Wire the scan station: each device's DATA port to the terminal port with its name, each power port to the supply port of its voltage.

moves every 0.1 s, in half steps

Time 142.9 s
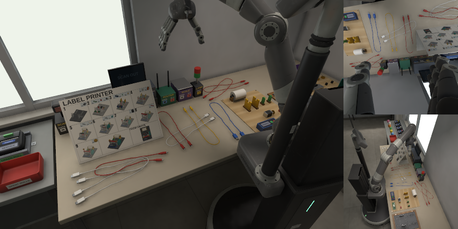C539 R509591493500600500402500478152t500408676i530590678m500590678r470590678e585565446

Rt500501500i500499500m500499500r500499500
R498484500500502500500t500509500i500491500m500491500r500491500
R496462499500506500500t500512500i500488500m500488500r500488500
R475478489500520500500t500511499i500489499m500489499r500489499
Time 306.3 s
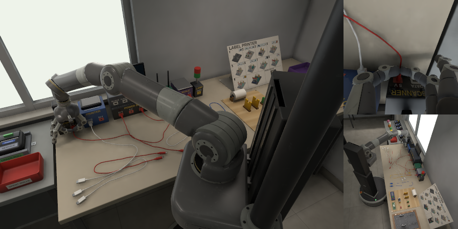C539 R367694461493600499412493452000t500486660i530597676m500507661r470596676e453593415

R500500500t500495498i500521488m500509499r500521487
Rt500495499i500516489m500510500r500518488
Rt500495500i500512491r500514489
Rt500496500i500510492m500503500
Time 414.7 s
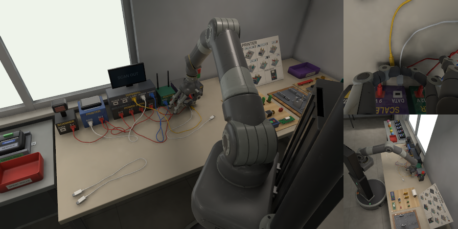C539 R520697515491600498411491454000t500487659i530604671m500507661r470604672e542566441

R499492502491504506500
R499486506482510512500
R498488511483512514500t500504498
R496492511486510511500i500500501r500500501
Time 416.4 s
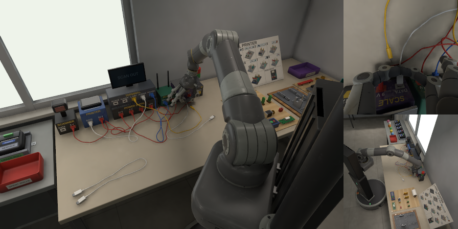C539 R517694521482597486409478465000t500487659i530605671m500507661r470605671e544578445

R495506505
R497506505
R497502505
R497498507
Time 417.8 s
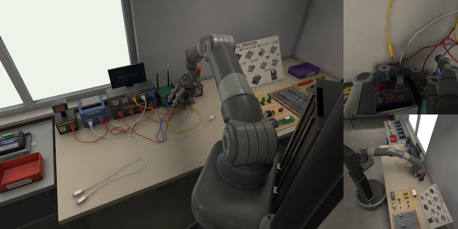C539 R517694522487598483410481460000t500487659i530596676m500507661r470598675e540583447

R500500500499496496500
hold
hold
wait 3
R498500500
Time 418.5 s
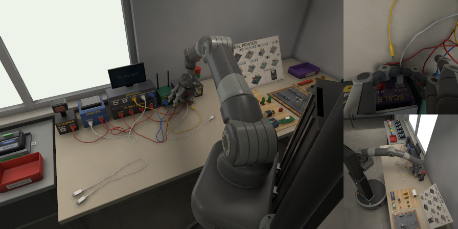C539 R517694522488598482411481459000t500487659i530595676m500507661r470598675e540584447

R497500503
R497500505
R496500507
hold
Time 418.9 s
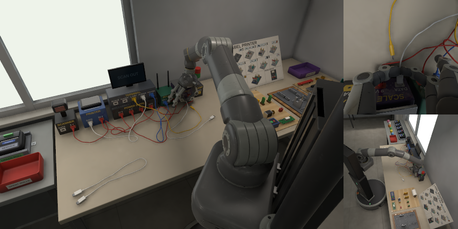C539 R517694522488598482411481459000t500487659i530595676m500507661r470598675e540585447

hold
hold
R497498505506502501500
R497496503511506504500
R495496505514506505500
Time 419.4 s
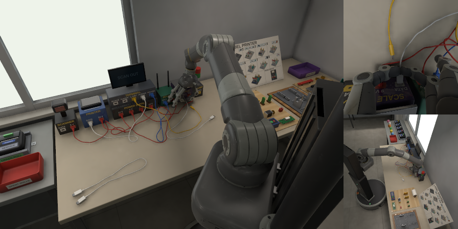C539 R517694522486598486410481460000t500487659i530595676m500507661r470597675e541581446

R494496508514506505500
R494496512514506505500
R493494514511504504500
R491494516
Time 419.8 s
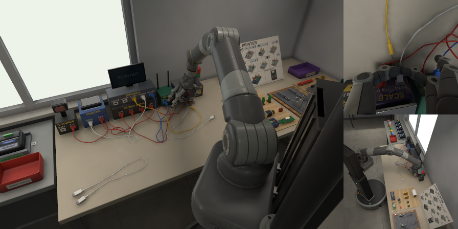C539 R516694523482598494409482462000t500487659i530595676m500507661r470596676e544575444

R490494519
R490494521502498501500
R489494523
hold
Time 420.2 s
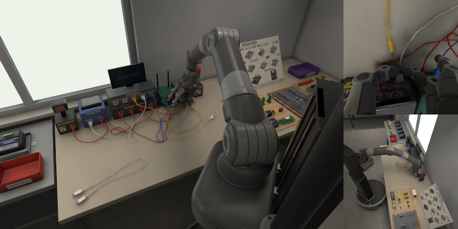C539 R516694524482598495410482460000t500486659i530595676m500508662r470595676e544576445

hold
R497496507
R501500498t500507496
R503500497t500504497i500507496m500494495r500506497
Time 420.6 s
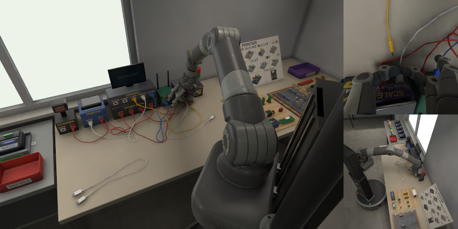C539 R516694524482598496410482460000t500486659i530595676m500508661r470595676e544574444

Rt500499498i500517491m500503497r500518490
Rt500495499i500521487m500509498r500520488
Rt500494499i500519487m500509499r500524484
Rt500493501i500514489m500508501r500518486
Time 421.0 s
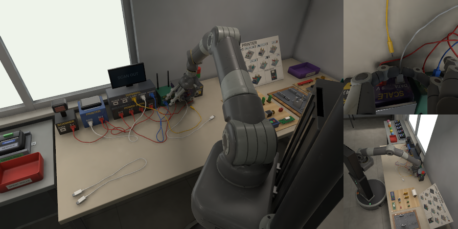C539 R516694524482598495410481461007t500484657i530615665m500514659r470614665e544574444

Ri500510492m500503501r500515487
Rt500495501r500509491
R501498498t500493501m500503500
R506480490t500490501m500505500r500504496
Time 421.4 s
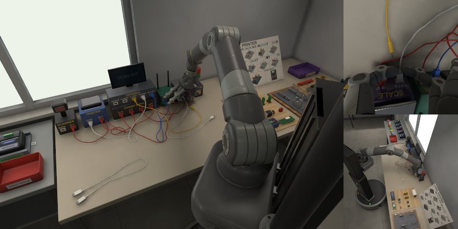C539 R516693524482598496410482461015t500479657i530625657m500518660r470626655e544574444

R512460481500498500500t500491501r500502498
R526456469500490498500t500497500r500499500
R540466460497484497500t500502500r500499501
R557480452497478495500
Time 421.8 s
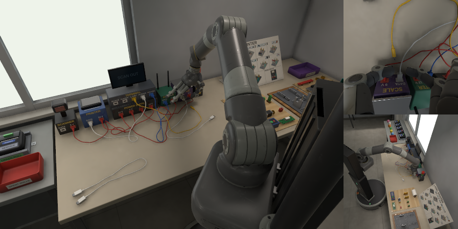C539 R521685517484599494412483455026t500473658i530625657m500522660r470624658e548564440

R564494450498476492500
R543514465499482494500r500501499
R517530486497490497500
R503526497498496499500
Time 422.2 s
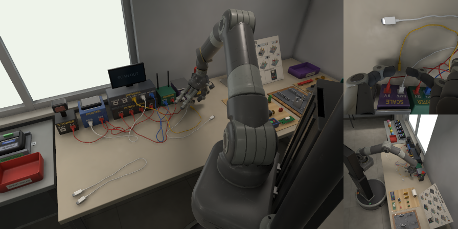C539 R531688510488599492418486444023t500475658i530625657m500522660r470624657e551560438

hold
hold
hold
R496524501t500503500m500497500r500501499
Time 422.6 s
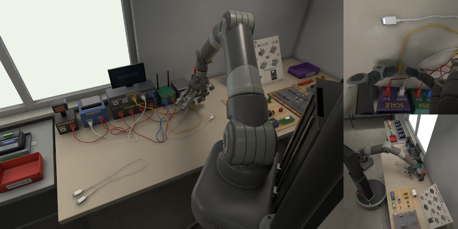C539 R531689510489599491419486444023t500475658i530625657m500522660r470624658e551561438

R494546499502500500500t500502499i500498501m500497499
R493546497t500503500i500499500m500497500
R495536497t500501499m500498499
R497528497t500503499i500498502m500495498r500499500
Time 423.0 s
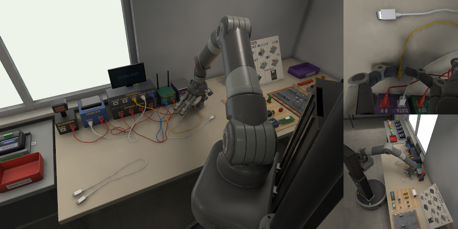C539 R530698510489599492419486444018t500478658i530623657m500519660r470623659e551566441

R497524497t500499500i500501499m500499500r500502498
R498512499t500501499i500500501m500497499r500501499
Rt500502501i500502499m500501502r500505496
R500500500t500501500i500500501m500499500
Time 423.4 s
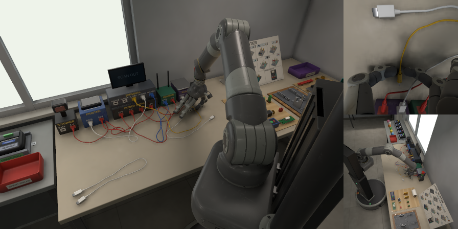C539 R529701509489599492419486444014t500479657i530625657m500516659r470621661e550567442

Rt500503499i500496504m500496498r500499500
Rt500503500i500500499m500497500r500502498
Rt500504501m500496501
Rt500504501i500503497m500497502
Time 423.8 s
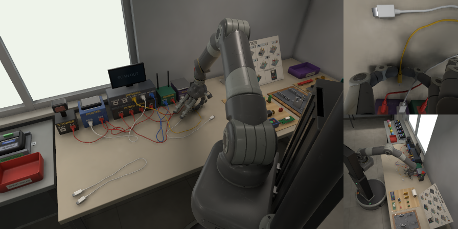C539 R529701509489599492419486444009t500482657i530621661m500514659r470624658e550568442

Rt500504501m500496501
Rt500504500m500495500
Rt500504500m500495500
Rt500504500
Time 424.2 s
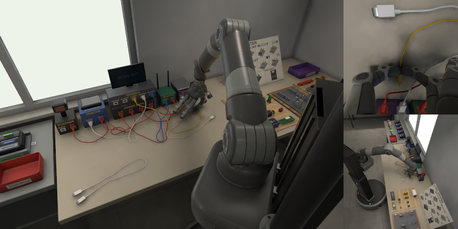C539 R530701509489599492419486444000t500486658i530621660m500509660r470625657e550568442

Rt500500499m500499499
Rt500501498i500502498m500495496r500497503
Rt500501498i500499501r500493506
Rt500503499i500498502m500495498
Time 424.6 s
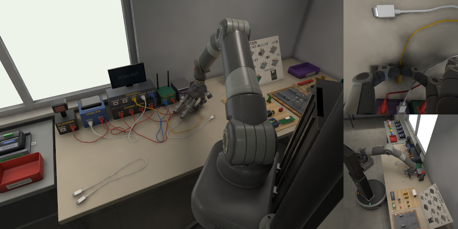C539 R529701509489599492419486444000t500486657i530620661m500508659r470622659e550568442

Rt500503499i500497502m500495498r500494505
R504488493t500504498i500496503m500494497r500493505
R511468479i500495504m500493497r500492506
R524458490497504505500t500505498i500492506m500492496r500492506
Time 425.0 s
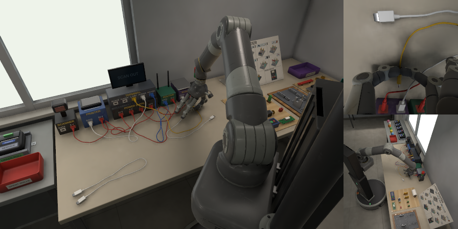C539 R531698507489599492419486444000t500487658i530616664m500507660r470613666e551564440

R542462521494512510500t500505497i500492506r500492505
R554472553493516512500t500506497i500495503m500491495r500494504
R557480567491516514500
R548490567493514514500i500499501r500495503
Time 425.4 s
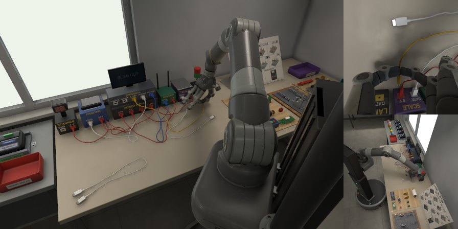C539 R541691516479597489415477453000t500487658i530606672m500507660r470606671e560569442

R539502563494514512500
R521516553496510507500
R500528537499506504500
R493528522
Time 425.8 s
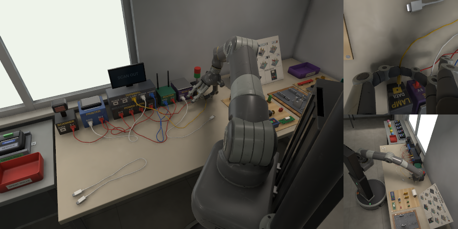C539 R546694528472595487413469461000t500487658i530606671m500507660r470602674e563587447

hold
R500502502
R500498500
hold
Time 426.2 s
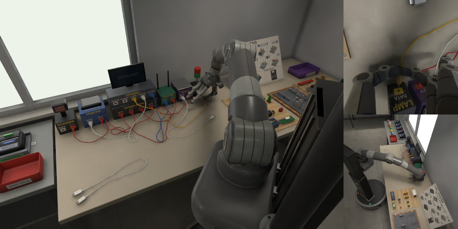C539 R545696529472595488413470461000t500487658i530606671m500507660r470602674e562589447

hold
R499496504
R497496507
R497496507
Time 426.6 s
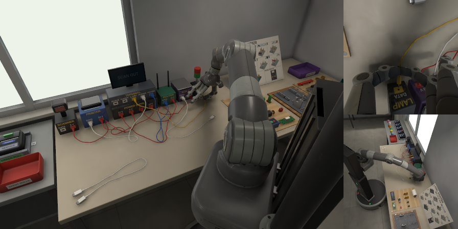C539 R545695530472595488413470461000t500487658i530606671m500507660r470602674e562590447

R497496507
R497496507
R497500507
R495504505
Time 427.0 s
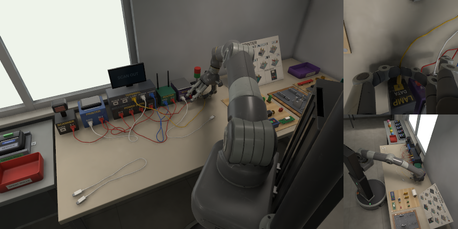C539 R545695531472595488413470461000t500487658i530606671m500507660r470602674e561592448

R493506506
R495504505
R497502505
R499496506
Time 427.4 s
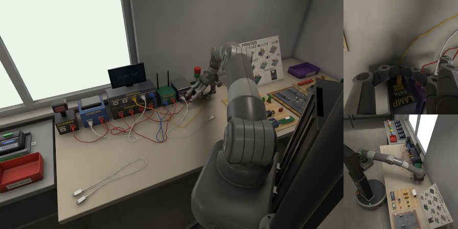C539 R544696533472595488413470461000t500487658i530606671m500507660r470602674e560595448

R499492504
R499490504
R501490506502502501500
R501488506
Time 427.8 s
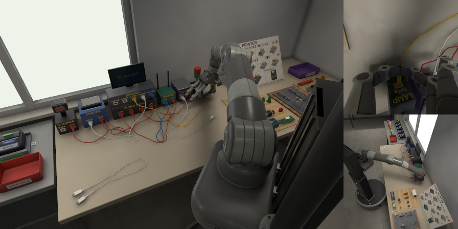C539 R544694533472595488413469461000t500487658i530606671m500507660r470602674e560595448

R500490508502500501500
R496494511
R493496514
R493496514
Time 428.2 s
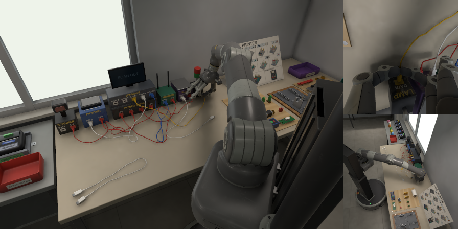C539 R544693535471595489413469461000t500487658i530606671m500508661r470602674e560597449

R493496512
R493496514
R491496516
R490496519
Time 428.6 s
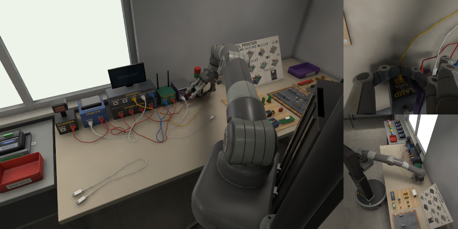C539 R544693536471595488413469462000t500486659i530606671m500508661r470602674e559601449

R489494521
R487494526
R499502502500500500500
hold
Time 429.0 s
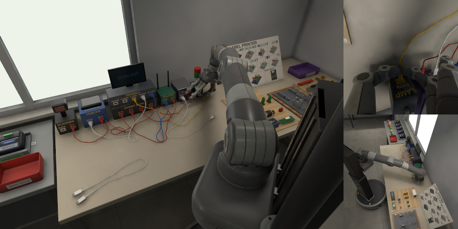C539 R544694536471595488413469461000t500487658i530606671m500509662r470602673e558603449

hold
hold
hold
R499500502
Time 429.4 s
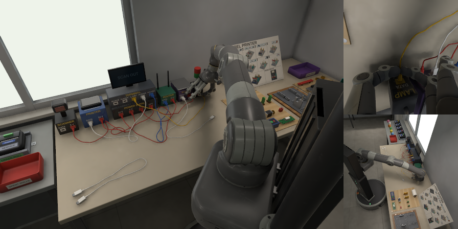C539 R544694536471595488413469461000t500487659i530606671m500509661r470601674e558602449

R499498502
R497494505502502500500
R496494507
R493492512
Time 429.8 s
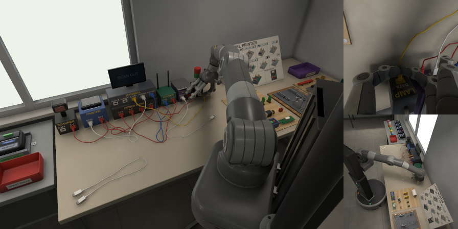C539 R544694536472595488413469462000t500487659i530606671m500509661r470601674e558601449

R491492514
R490492519502500501500
R487492524
R486490526e480586501
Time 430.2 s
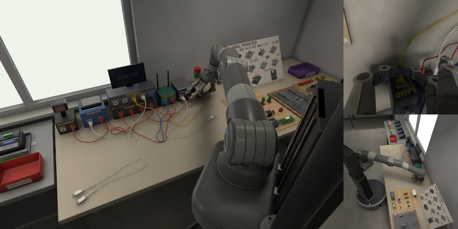C539 R544694536472595488413469461000t500487658i530606671m500509662r470603673e557607449

R499504504500500500500
R497508507500500500500 B500500500
hold
R497502505
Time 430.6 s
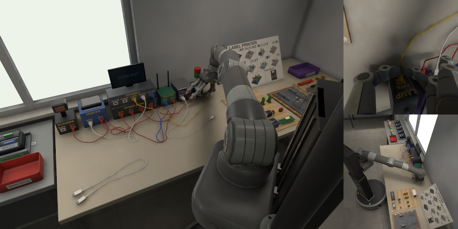C539 R544695536471595487414469460000t500488658i530606671m500510661r470603673e558609449

hold
hold
R497498507501504498500
R495494505
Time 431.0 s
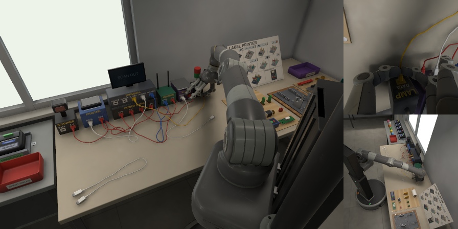C539 R544694536472595487413469461000t500488658i530606671m500510661r470603673e559607449

R494494510502504500500
R493494514
R492492518
R490492521
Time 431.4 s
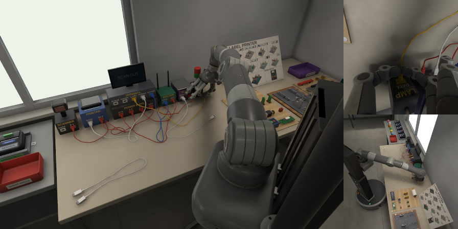C539 R544694537471595488414469461000t500488658i530606671m500510661r470603673e559608449

R489490521
hold
hold
R491490516
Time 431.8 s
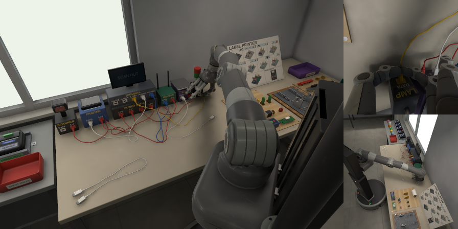C539 R544694537472595488414469460000t500488658i530606671m500510662r470603673e557613449

R493492512
R494492508
R495492505
R496494501
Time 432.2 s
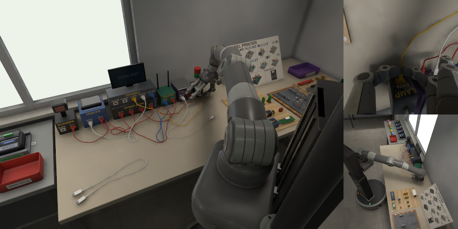C539 R543694537472595489413469460000t500487658i530606671m500509661r470602674e560603449

R497496497
R501498494t500506496r500499500
R502500491
R504500489
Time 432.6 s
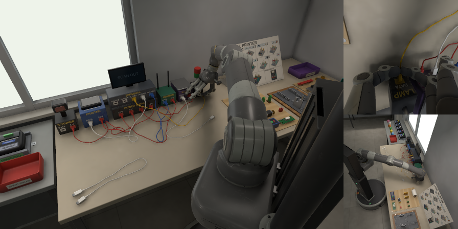C539 R543694536471595489413469461000t500487659i530606671m500508661r470599675e561599449

R506500490r500498501
R505500497
R501498504
R498498509
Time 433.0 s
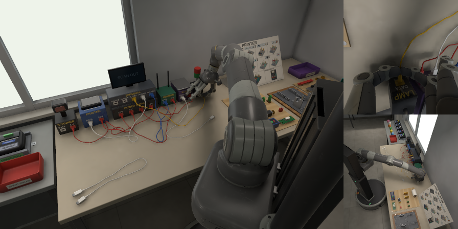C539 R544694535471595488413469462000t500488658i530606671m500507661r470598675e562599449

R496496511t500505497i500501499r500498500
R495496514m500490494r500499500
R494496518t500506497r500498500
R494496518
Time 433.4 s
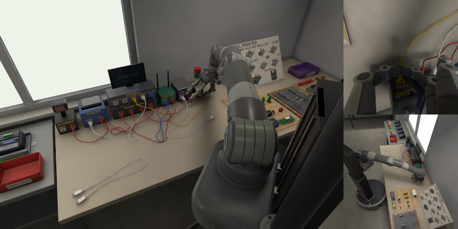C539 R544694536472595488413469462000t500487659i530603673m500509661r470596676e560603449

R494494518t500506496
R493494522
R490492521e467588499
R489490521e472560496
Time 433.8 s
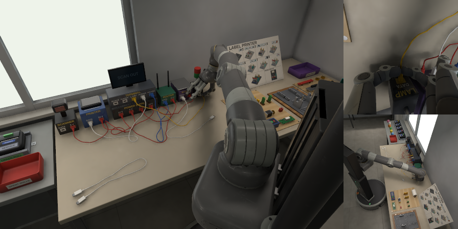C539 R544694537472595487414469460000t500489659i530602674m500510662r470596675e556615449

Re485520497
R499508506500500500500
hold
hold
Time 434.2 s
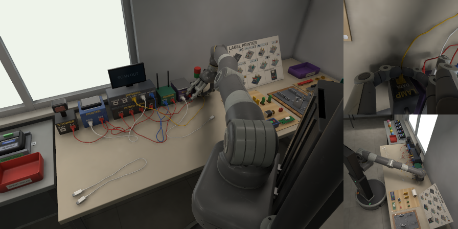C539 R544695537471595487415468458000t500489658i530602674m500512661r470596675e556618449

hold
hold
R497504507e509474504
R497504505500502498500i500506496e516454500
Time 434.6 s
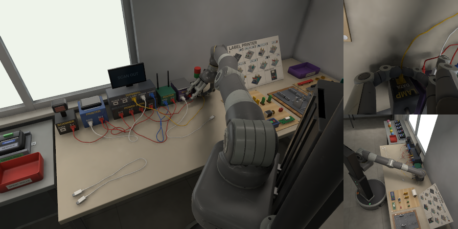C539 R544695537471595487415468459000t500489658i530602674m500511661r470596675e557616449

R499504502t500501498i500510494m500491495r500503499e513464501
Rt500496500i500517488m500499498r500516492e500490500
Rt500492500i500513491m500505499r500524485
Rt500491501i500514488m500506500r500516490
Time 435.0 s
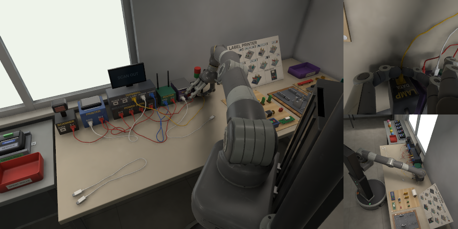C539 R544695537472595487414469459002t500487657i530616665m500513660r470608670e559611449

Rt500492501i500506494m500506500r500513491
Rt500497500i500507494m500504500r500511491
R496500499r500512490
R496498499t500497500m500504500r500509491
